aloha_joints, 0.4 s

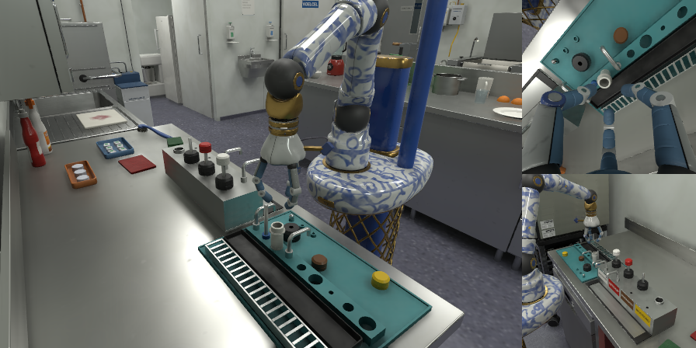R joints -38 25 -33 95 15 64 -9, 513 103 1073, 0 0 -100, 99 16 0, 42, tips 0 -29 147, 25 14 147, -25 14 146. Torso joints 585. Base. Camera 993 511 1429, -64 -63 -43, -70 72 -1
[-0.662, 0.444, -0.580, 1.667, 0.269, 1.113, -0.157, 0.30, 0.000, -0.029, 0.147, 0.025, 0.014, 0.147, -0.025, 0.014, 0.146, 0.585, 0.000, 0.000, 0.000]

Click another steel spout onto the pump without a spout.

[-0.631, 0.534, -0.467, 1.697, 0.280, 0.974, -0.401, 0.30, 0.000, -0.029, 0.147, 0.025, 0.015, 0.147, -0.025, 0.014, 0.146, 0.585, 0.000, 0.000, 0.000]
